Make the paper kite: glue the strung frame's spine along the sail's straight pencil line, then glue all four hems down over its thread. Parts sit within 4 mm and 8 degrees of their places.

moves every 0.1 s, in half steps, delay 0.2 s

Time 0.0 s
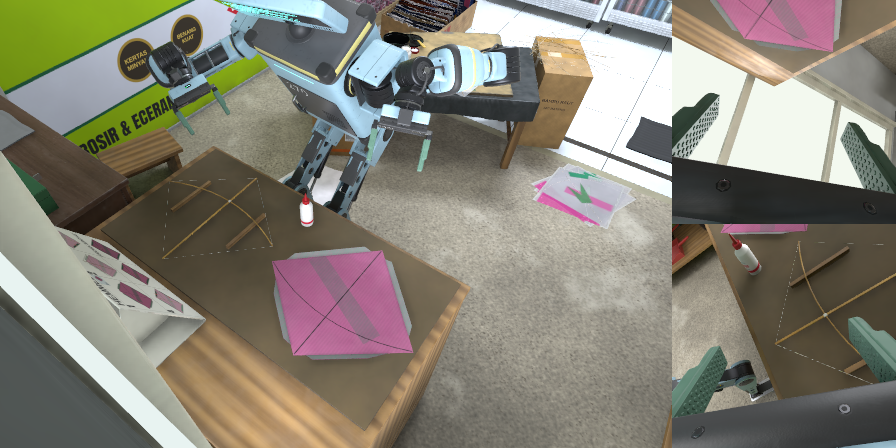C549 R414702520554565446421516441110e367717605 L541678449479567429597508479110e616658526

hold
B500501500
B500503501
B500507502
B500511502
B499514503
B499517504
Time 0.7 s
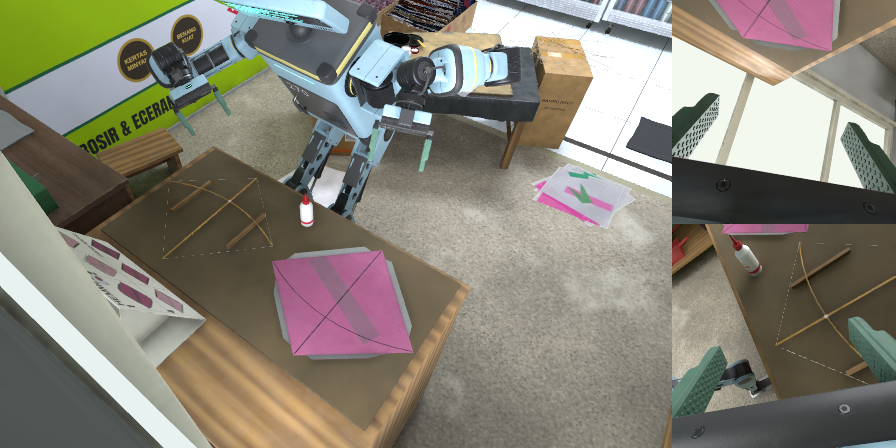C549 R416702518554565447421516440110e369717603 L543678447480567428598508480110e619658525

B499520505
B499523505
B499526506
B499528506
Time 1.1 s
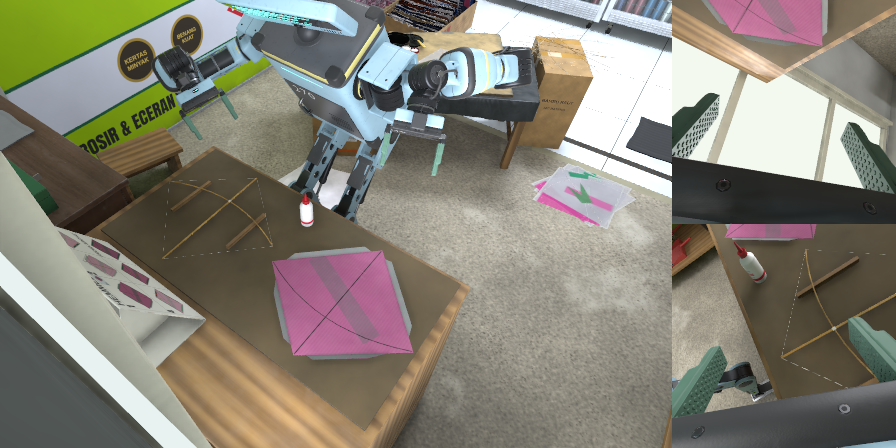C549 R423702513555565447422516439110e376717596 L551678444481567428598508481110e627658522

B499530507
B499532508
B499534508
B499536508
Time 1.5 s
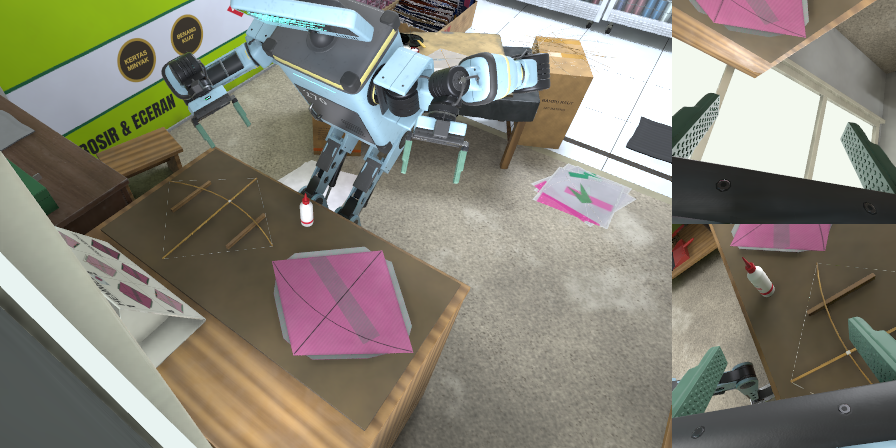C549 R435702504556565448423516438110e386717585 L564678437482567428598508483110e638658516

B499537508
B499538509
B498538509
B498538509
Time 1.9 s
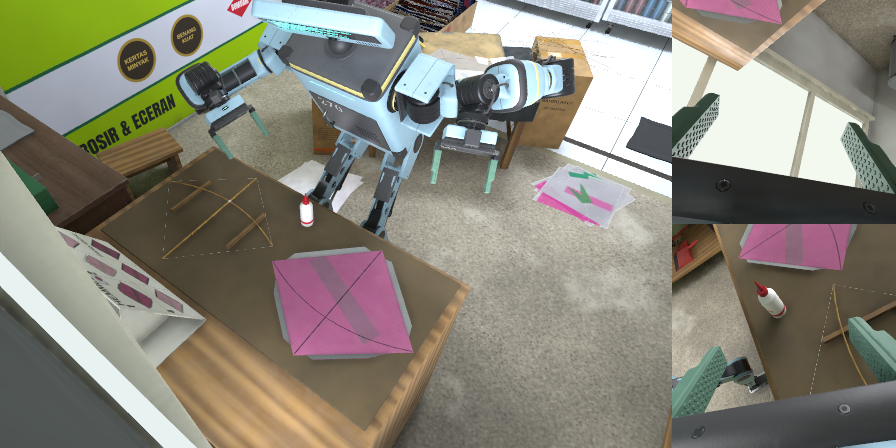C549 R450702492557565450425516436110e399717572 L581678428484567427599508485110e653658510

B499538509
B499538509
B499537508
B498536508
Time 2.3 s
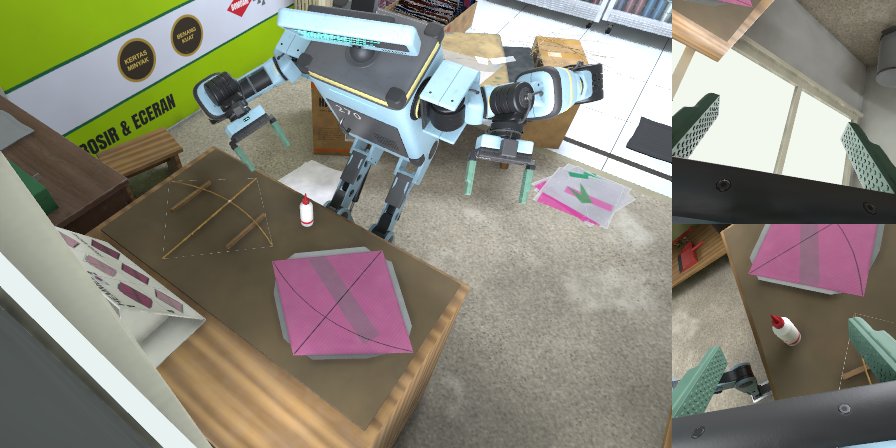C549 R468702478559565452427516434110e413717559 L601678419486567427599508488110e669658504

B498535508
B499534508
B499532508
B499530507
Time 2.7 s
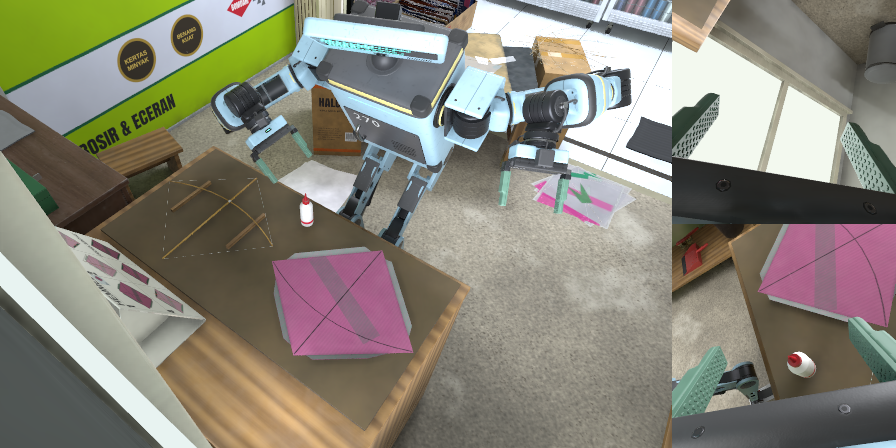C549 R482702470560565453428516432110e427717547 L616678413488567427599508490110e684658498

B499527506
B499525505
B499522505
B500519505
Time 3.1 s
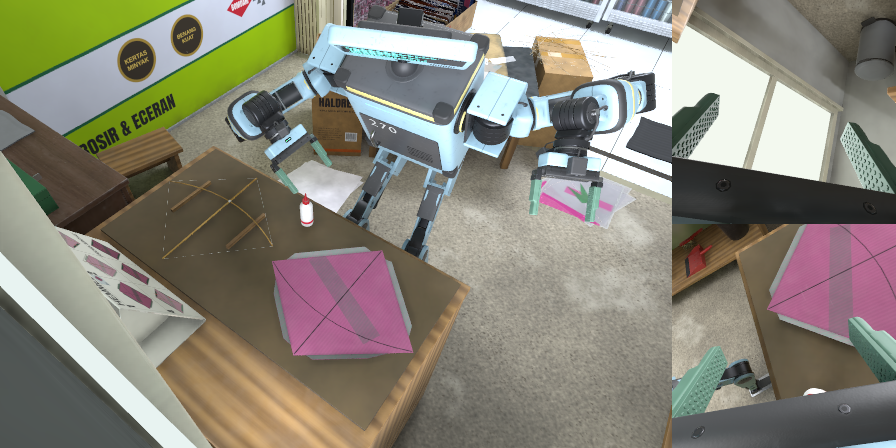C549 R494702461561565454430516431110e437717538 L629678408489567426599508493110e695658494

B500516504
B499513503
B499510502
B500506501
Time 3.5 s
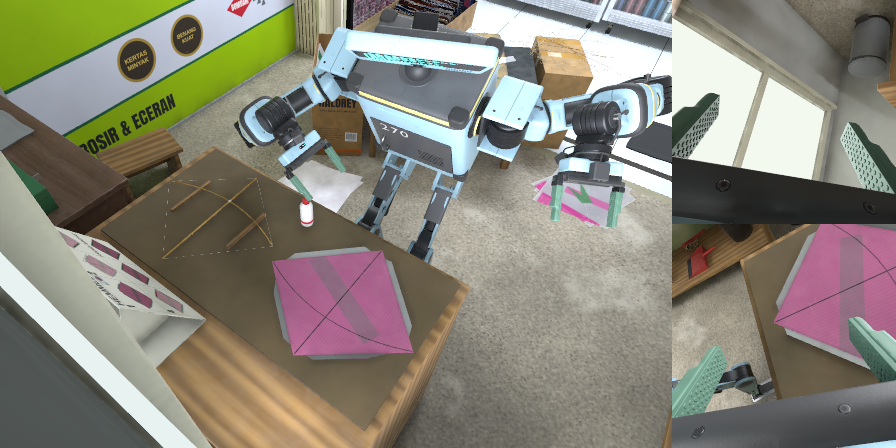C549 R503702456561565455431516430110e444717533 L639678404490567426600508494110e702658492

hold
hold
hold
hold
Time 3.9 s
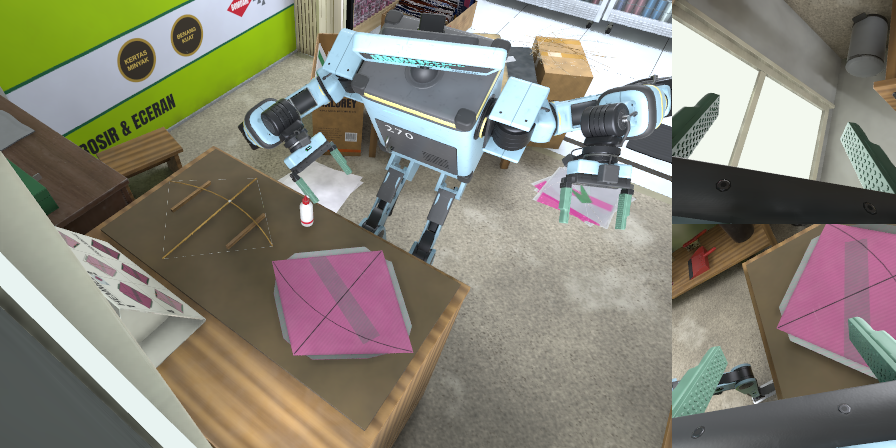C549 R504702455561565455431516429110e445717532 L640678403490567426600508494110e703658492

hold
hold
hold
R500504500 L500504500
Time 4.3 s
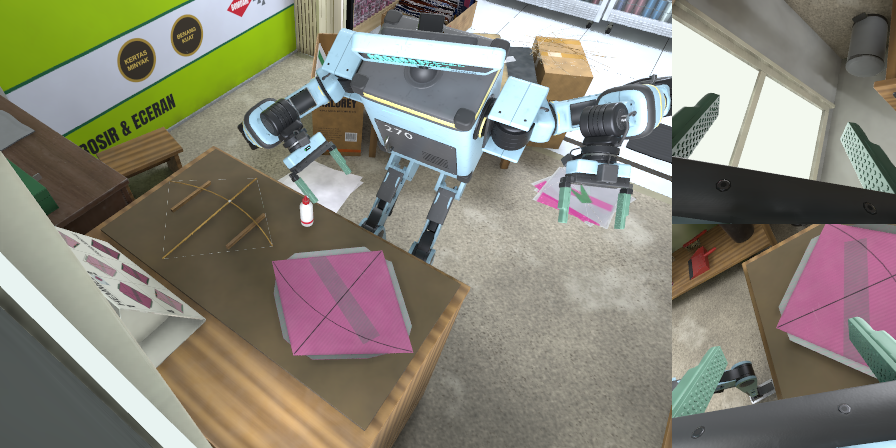C549 R504702455561565455431516429110e445717532 L640678403490567426600508494110e703658492

R500516500e494510503 L500516500e490488515
R500534500e490524503 L500532498e483490526
R498546500e492536503 L498544500e483502524
R500546500e493538505 L500546500500500500500e485510522
R502540500e492536503 L502542500e486516518
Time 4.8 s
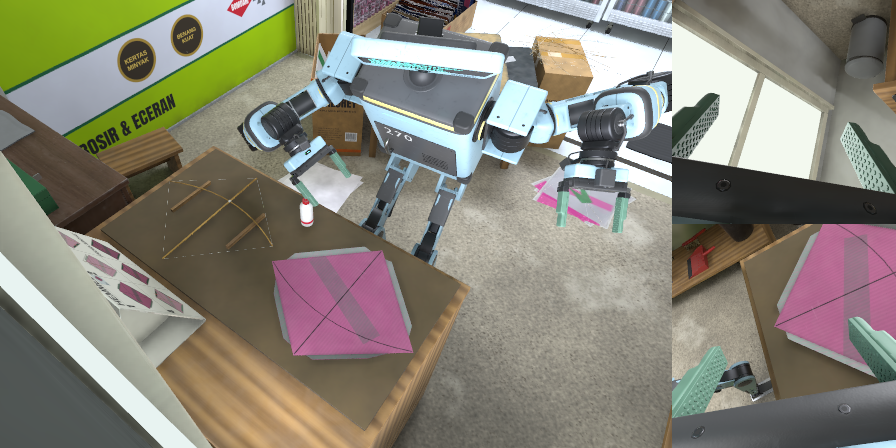C549 R504707455561565455431516430110e444722533 L640683403491567426600508494110e701657496

R500532500e494532497 L500532502e488522516
Re493516495 L500514502e490512513
Le497502508
R500498502
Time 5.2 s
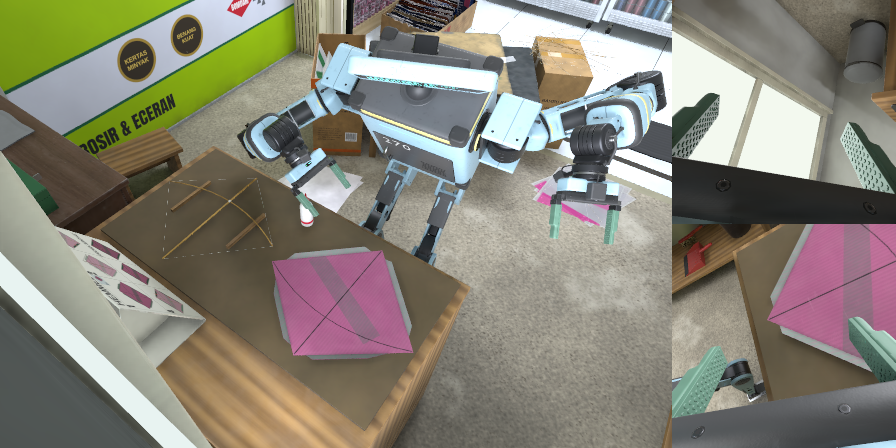C549 R504715455561565455431516430110e442728533 L640691403491567426600508494110e698661499

hold
hold
hold
R496502499502502502500
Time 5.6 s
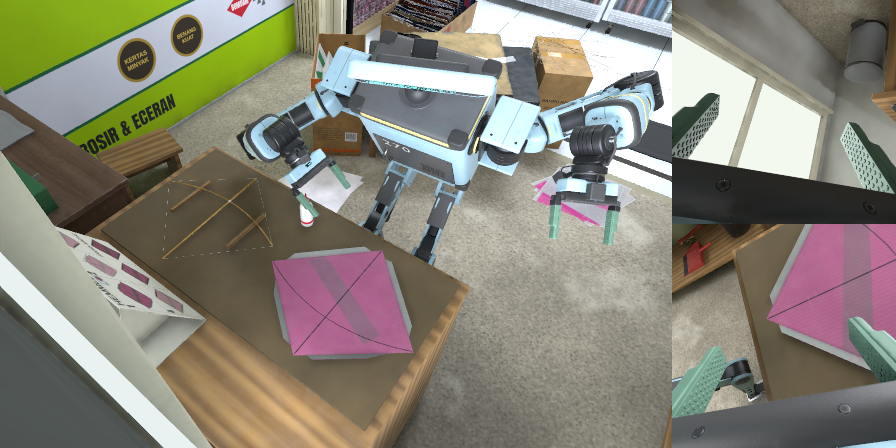C549 R504715455561565455431516429110e442728533 L640691403491567426600508494110e698661500

R483506496505506505500
R465510495510514511500e483470510
R442514491516524516500e474450518
R418514493521532521500e472434520
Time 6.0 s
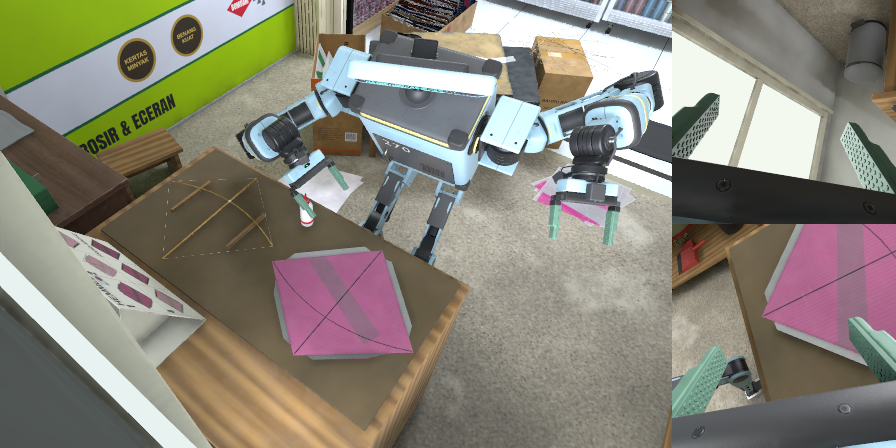C549 R501716454556569455427516434110e441725534 L640691403491567426600508494110e698661499

R399512497523540523500e472430530
R384508505521546523500e475430538
R377500512519550524500e477432543
R378494520517550522500e483436541
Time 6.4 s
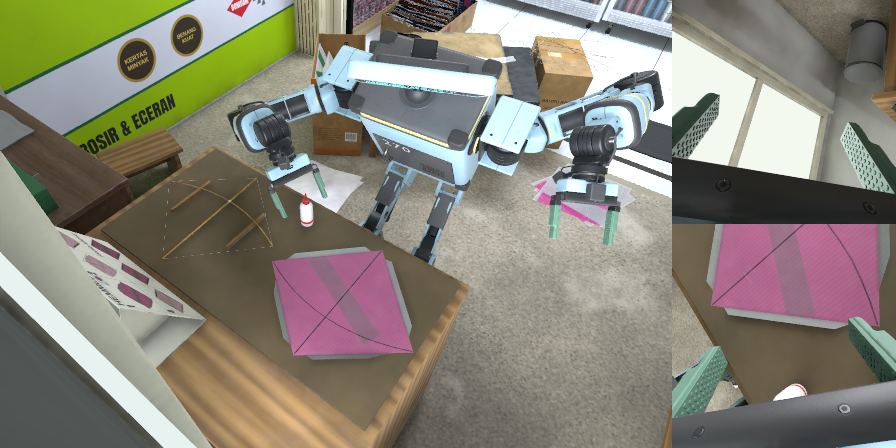C549 R479719454530584455409511461110e435711540 L640691403491567426600508494110e698661499

R390490525512546517500e488448544
R408488524510538513500e491460540
R436490521505528507500e497472523
R465496513503516506500e498488514
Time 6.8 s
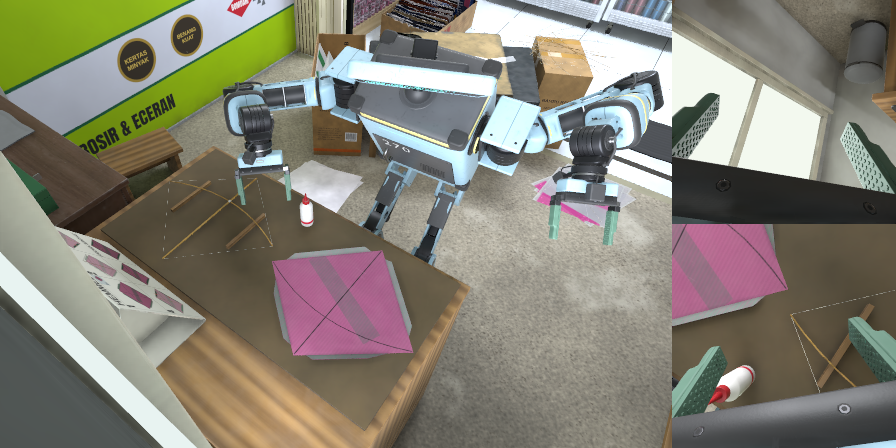C549 R456717458504590458400502494110e432699549 L640691404491567426600508494110e698661499

R488498504e500494502
R498500500
hold
hold
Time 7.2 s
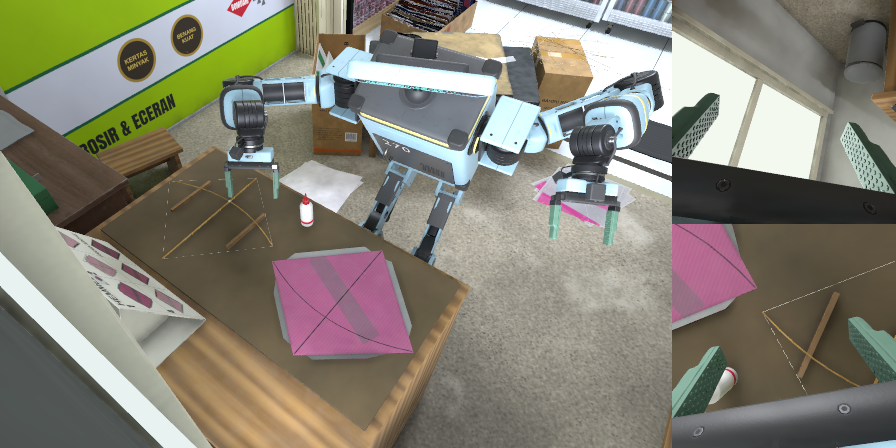C549 R451716460499591459400499501110e432697551 L640691403491567426600508494110e698660500

hold
L497500496498502500500
L493498493496504501500
L486496486494508501500
L479492479492512501500
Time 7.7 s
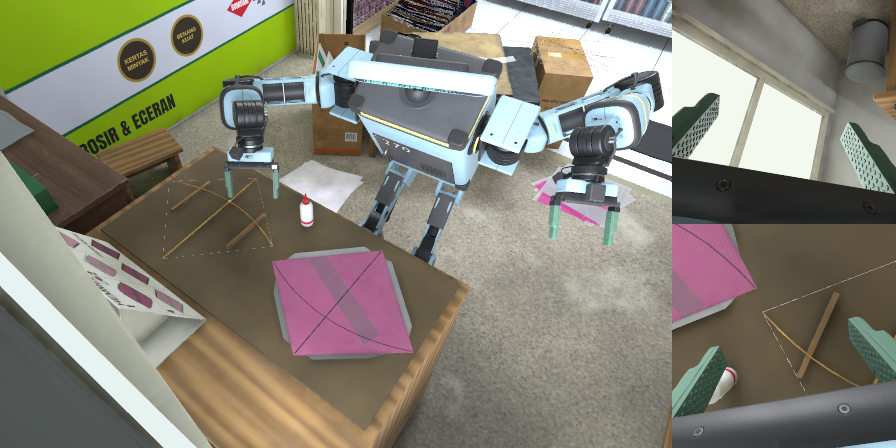C549 R451716460499591459400499501110e432697551 L640691403490566426599508493110e698661499

L474492471490516501500e503504477
L466490468486520504500e501504474
L457488465484522504500e505510465
L450484460480526503500e506514457
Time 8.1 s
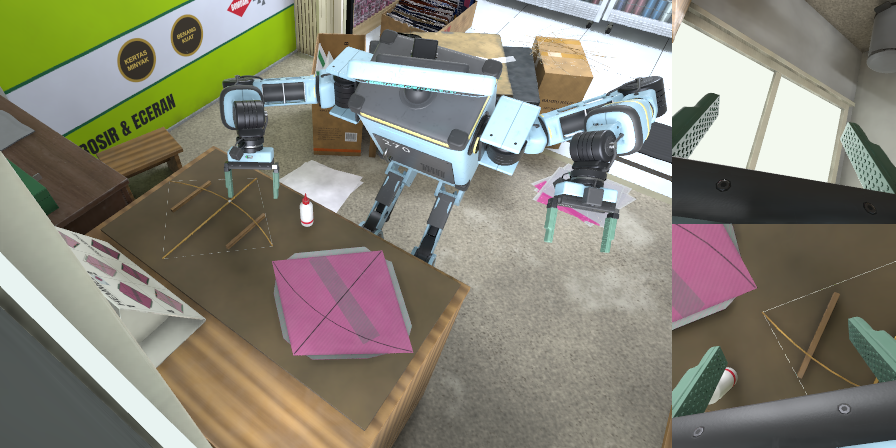C549 R451716460499591459400499501110e432697551 L634689397480560423598508480110e699662494

L444484459476530503500e504516453
L436484460474532505500e503520449
L431482463474534505500e503524443
L423482466473538506500e500526437
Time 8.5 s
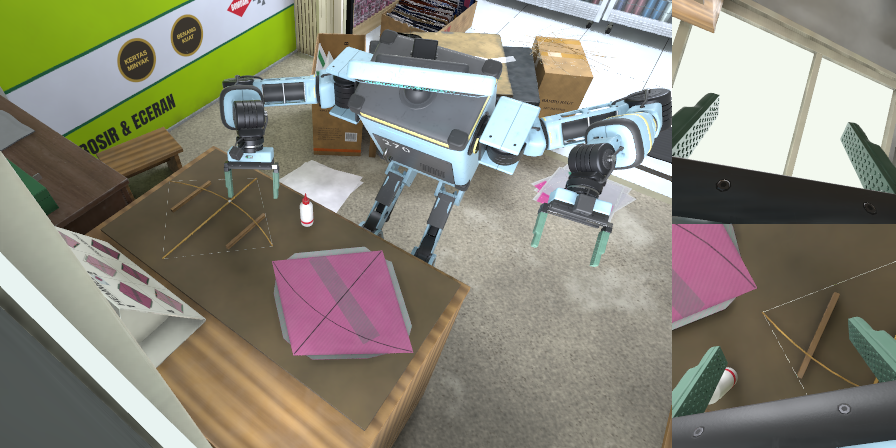C549 R451716460499591459400499501110e432697551 L619685387458544421589505455110e700665483

L418484473469540506500e498530436
L416486477467540508500e495538432
L415490483465542513500e491544431
L416496489468540514500e487548429
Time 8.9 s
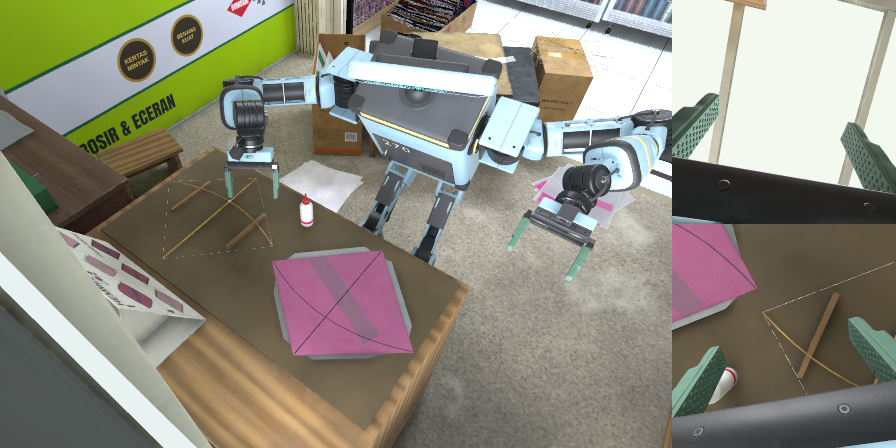C549 R451716460499591459400499501110e432697551 L604682381436526427574496433110e699672468

L418504493470540514500
L421512496474538516500
L425518500478536519500
L428518501485534522500
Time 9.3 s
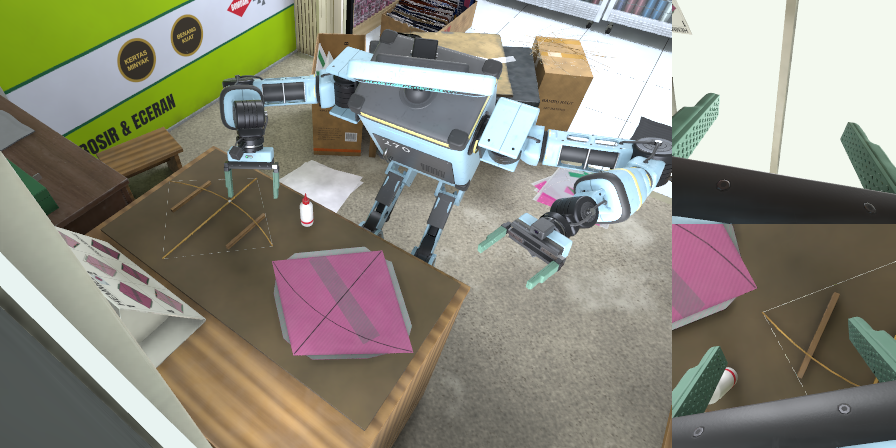C549 R451716460499591459400499501110e432697551 L585683380415503447552486416110e695683452

L428516505491534523500
L428510507495532523500
L425510512499532520500
L420514521500534518500
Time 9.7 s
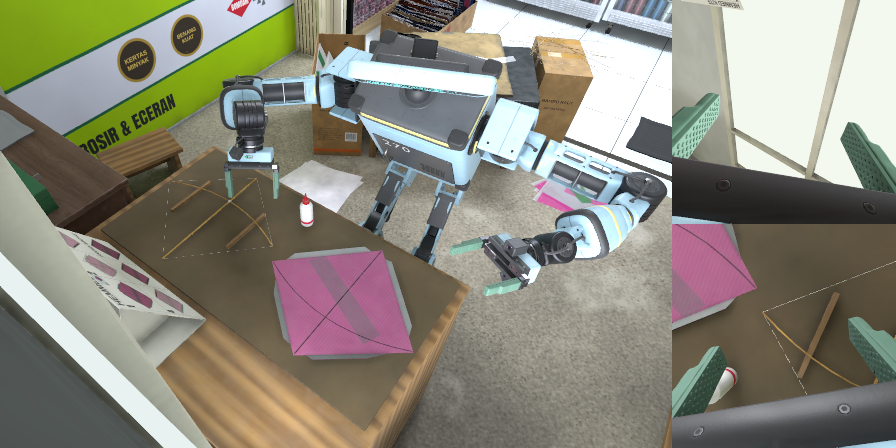C549 R451716460499591459400499501110e432697551 L569686381406484471532485406110e686699438

L417518529500536514500
L414524538499536510500
L411528546499538508500
L410532554501538504500e416546459
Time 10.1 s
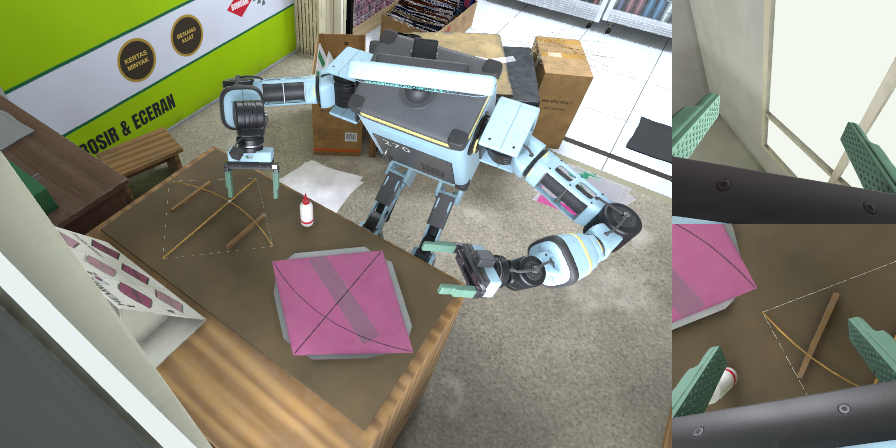C549 R451716460499591459400499501110e432697551 L551690387404474497507487401110e671711426

L411536562500538500500e413544465
L412540568497540496500e411538471
L415540574497540494500e408530474
L419544577497538490500e411526480
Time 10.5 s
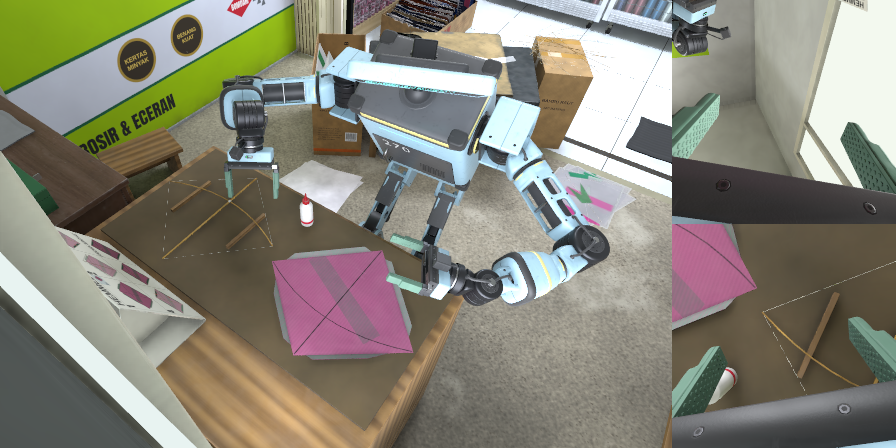C549 R451716460499591459400499501110e432697551 L531698400407473526477487404110e652720418

L424546581494538489500e411522485
L428544582494536487500e412516489
L434546583494534485500e417512495
L440546583492532483500e417510499
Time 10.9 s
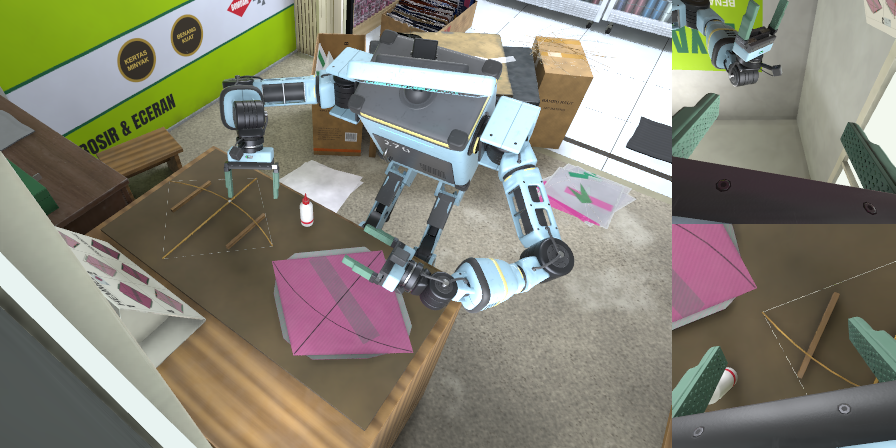C549 R451716460499591459400499501110e432697551 L514708417417481552449487415110e632725414

L448544579492530483500e422506502
L453544575490528483500e428504505
L459542572489526481500e430502507
L466538565490524483500e437498508
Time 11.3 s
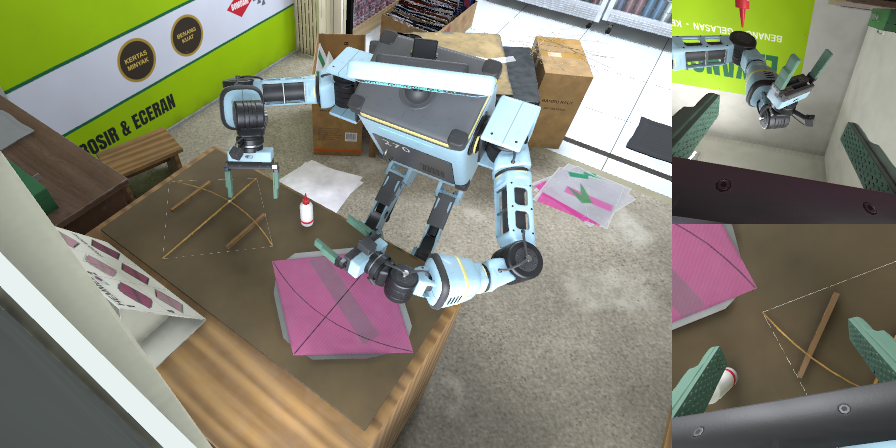C549 R451716460499591459400499501110e432697551 L501719437432497573427490432110e615727415

L472536560490522483500e443498510
L475534554490518485500e449498511
L478528545490514487500e457498512
L483524541490514487500e461496511
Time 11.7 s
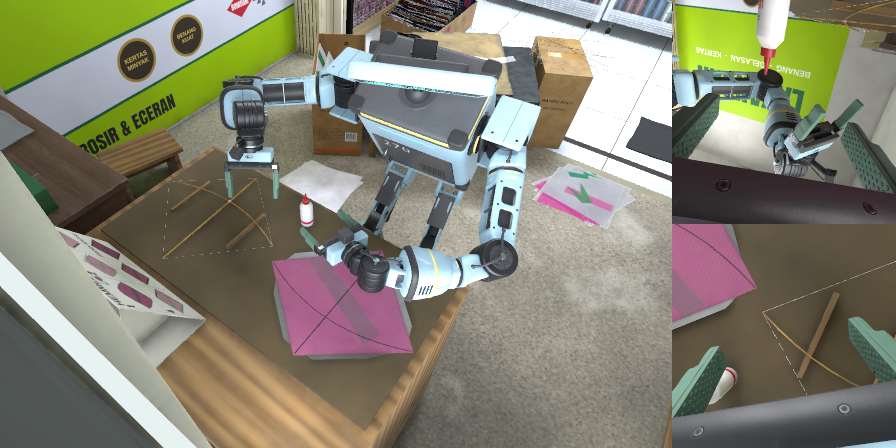C549 R451716460499591459400499501110e432697551 L495727449445510583417495445110e602727417

L488522532492512489500e469496510
L491518525493508491500e477498507
L492514519495506493500
L496508513497504496500
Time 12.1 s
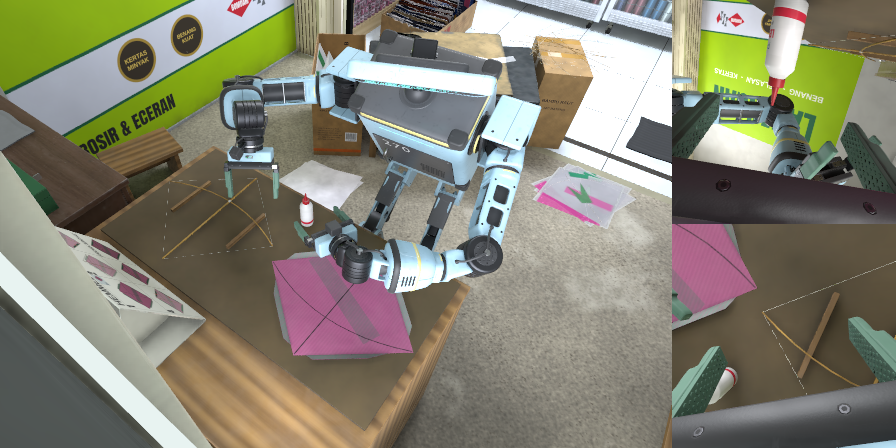C549 R451716460499591459400499501110e432697551 L492731456452518586413499451110e595727419

L497504506498502498500
hold
hold
L491518525500500500465
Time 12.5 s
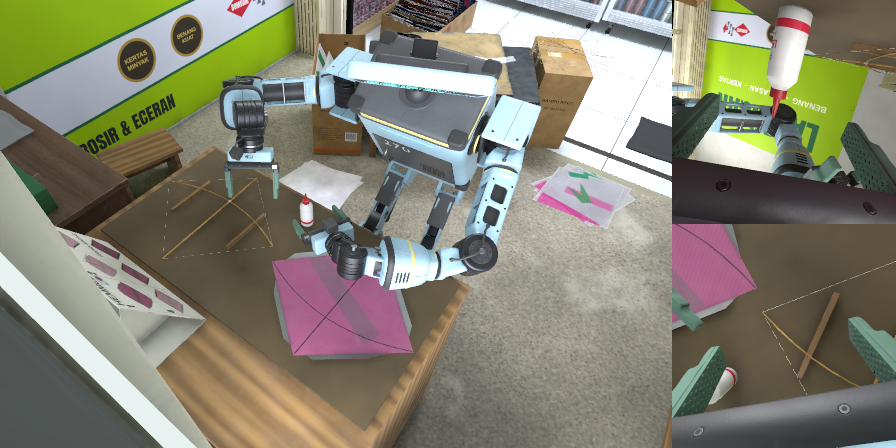C549 R451716460499591459400499501110e432697551 L492732458454521586412500453110e593726420

L482534549
L477538557
L478534549
L480528545
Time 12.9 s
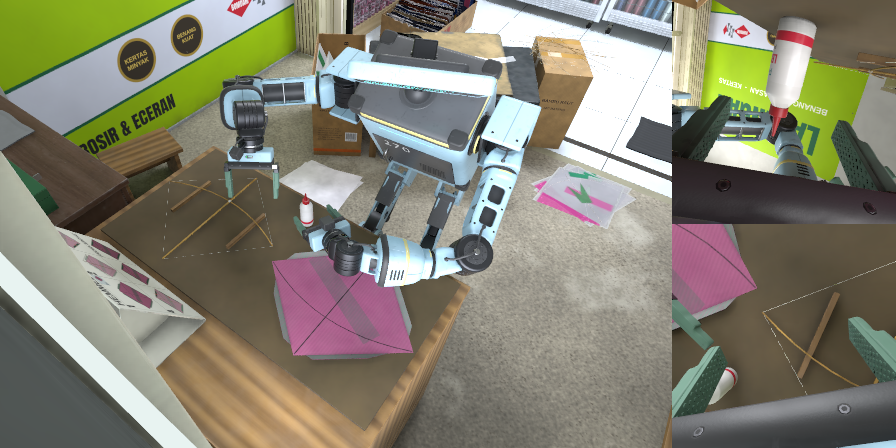C549 R451716460499591459400499501110e432697551 L488738466454521586412500453077e590730423

L481522541
L481516537
L484514530
L490508519
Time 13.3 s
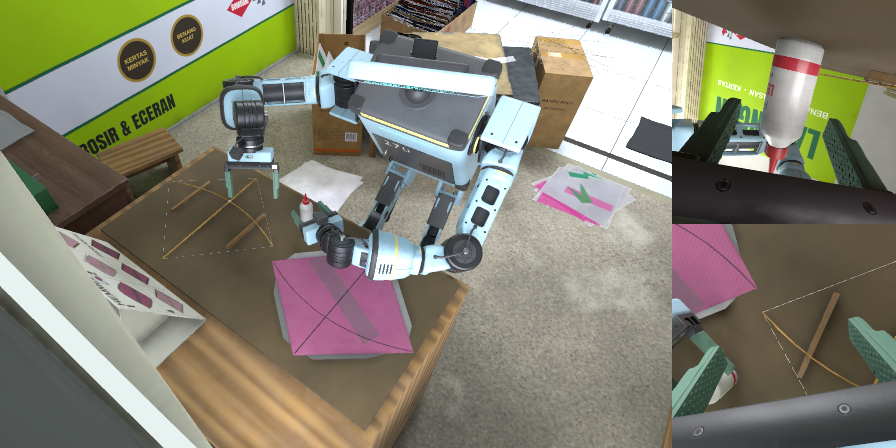C549 R451716460499591459400499501110e432697551 L484743475454521586412500453075e586733427

L497502506
hold
hold
L500500500500500500460
L500500500500500500460
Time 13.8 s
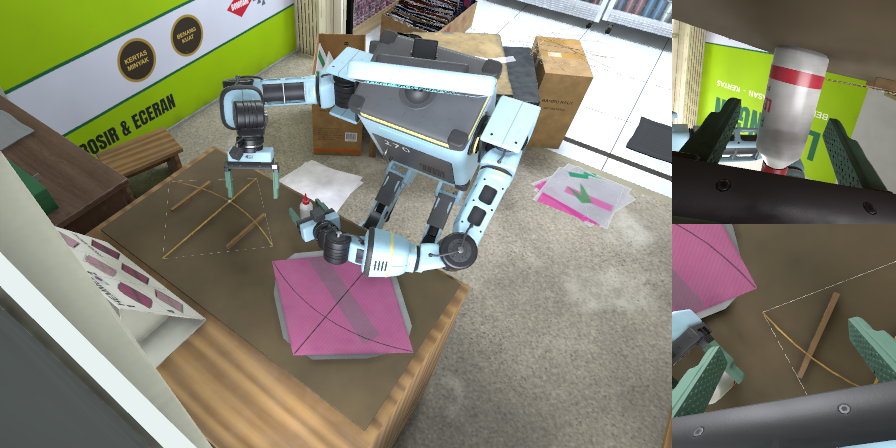C549 R451716460499591459400499501110e432697551 L483744477454521586412500453075e585734428

L500500500500500500460
L500500500500500500460
L500500500500500500460
hold
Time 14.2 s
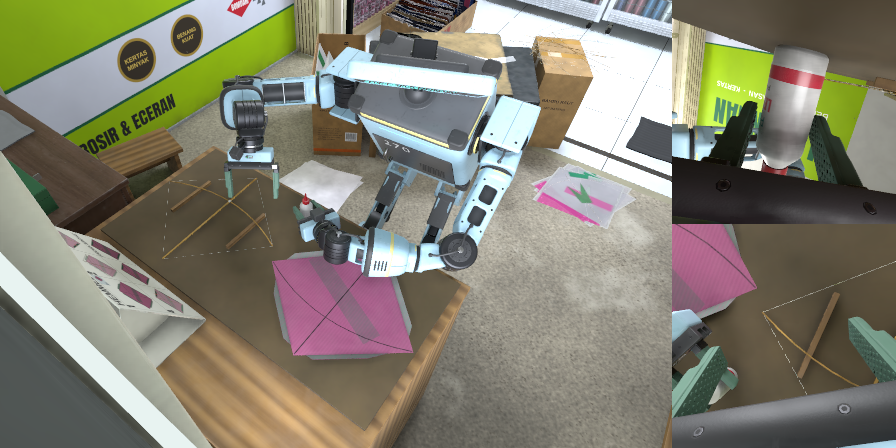C549 R451716460499591459400499501110e432697551 L483744477454521586412500453037e585734428

hold
hold
L500480500
L500460500
L500452500
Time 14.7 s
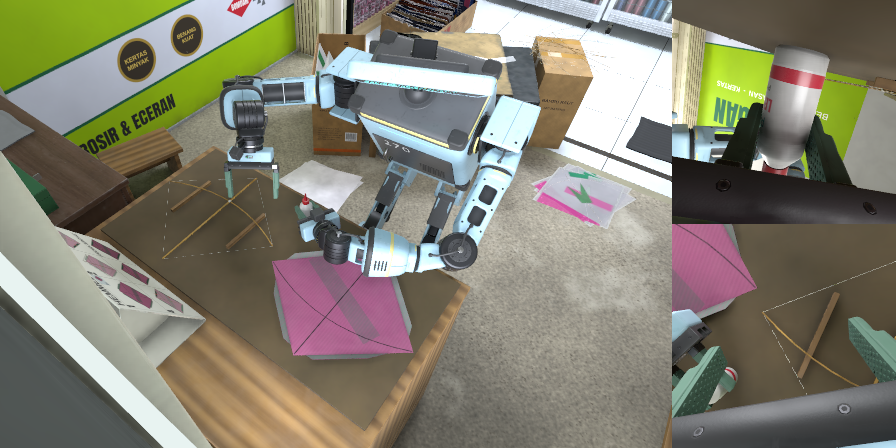C549 R451716460499591459400499501110e432697551 L483743477454521586412500453037e585733427

L500458500
L500474500
hold
hold
